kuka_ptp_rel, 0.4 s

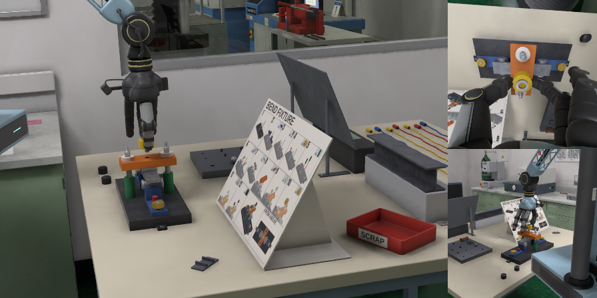R joints 27 20 33 123 -16 41 -95, 579 9 177, 0 0 -100, -36 93 0, 33, tips 0 -30 175, 30 98 175, 0 27 178, -30 97 176. Torso joints 474. Base. Camera 1009 -1709 642, -13 95 -27, 99 12 -4

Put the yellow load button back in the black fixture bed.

PTP_REL {A1 -0.06, A2 0.24, A3 -0.16, A4 0.08, A5 -0.21, A6 -0.27, A7 0.08}
GRIP(18.6)
